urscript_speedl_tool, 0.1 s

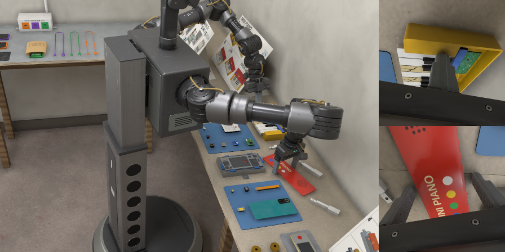R 466 1057 1178, 0 100 0, -87 0 -50, 90. L 414 1021 1570, 24 92 -30, 95 -16 27, 0. Base. Camera 1071, 5 60 80, 100 -8 0

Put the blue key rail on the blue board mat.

speedl(in_tool([-0.008, -0.007, -0.099, -0.01, 0.00, 0.08]), a=5) # right
rq_move(139) # right
speedl(in_tool([0.000, 0.000, 0.000, 0.00, 0.00, 0.00]), a=5) # left
rq_move(255) # left
set_base([0.000, 0.000, 0.00])
